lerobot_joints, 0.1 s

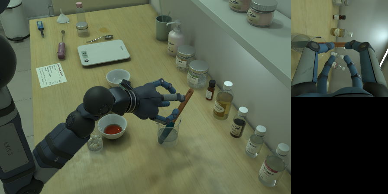R joints -15 -10 144 3 -70 41, 405 100 169, 87 22 -44, 48 -59 66, 42, tips 0 -29 146, 29 0 147, 0 29 146, -29 0 146. Torso joints 282. Base. Camera 137 -450 723, 24 71 -66, 95 -31 0
{"j1.pos": -15.1, "j2.pos": -9.9, "j3.pos": 143.9, "j4.pos": 3.1, "j5.pos": -70.0, "j6.pos": 40.7, "grip.pos": 28, "thumb_x.pos": 0.0, "thumb_y.pos": -29.1, "thumb_z.pos": 146.4, "index_x.pos": 29.1, "index_y.pos": 0.3, "index_z.pos": 146.5, "middle_x.pos": -0.1, "middle_y.pos": 28.8, "middle_z.pos": 146.2, "ring_x.pos": -29.0, "ring_y.pos": 0.3, "ring_z.pos": 146.3, "t1.pos": 282.2, "forward.pos": 0.0, "left.pos": 0.0, "turn_left.pos": 0.0}

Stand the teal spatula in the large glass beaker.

{"j1.pos": -15.2, "j2.pos": -10.1, "j3.pos": 143.6, "j4.pos": 3.4, "j5.pos": -69.5, "j6.pos": 40.6, "grip.pos": 28, "thumb_x.pos": 0.0, "thumb_y.pos": -28.5, "thumb_z.pos": 146.5, "index_x.pos": 29.2, "index_y.pos": 0.4, "index_z.pos": 146.5, "middle_x.pos": -0.4, "middle_y.pos": 29.4, "middle_z.pos": 146.0, "ring_x.pos": -29.1, "ring_y.pos": 0.2, "ring_z.pos": 146.2, "t1.pos": 287.9, "forward.pos": -0.1, "left.pos": 0.0, "turn_left.pos": 0.0}
